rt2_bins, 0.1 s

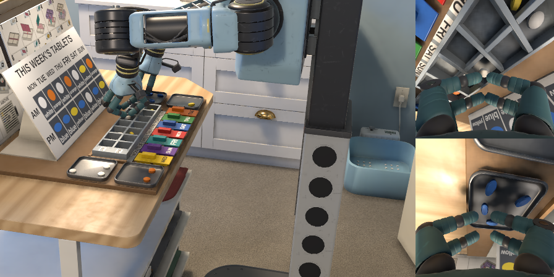R 455 -246 802, 27 4 -96, -18 98 -1, 16, tips 19 -16 109, 19 16 109, -19 16 109, -19 -16 109. L 445 -53 810, 13 -13 -98, 70 72 0, 5, tips 19 10 110, 19 -11 110, -19 -7 109, -19 8 108. Base. Camera -84 1421 1492, 17 -88 -43, -98 -21 3

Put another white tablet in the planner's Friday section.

0 128 128 128 128 128 128 220 128 128 128 128 128 128 128 128 128 128 128 128 128 128 128 128 128 128 255 128 128 128 128 128 128 128 128 128 128 128 128 128 128 128
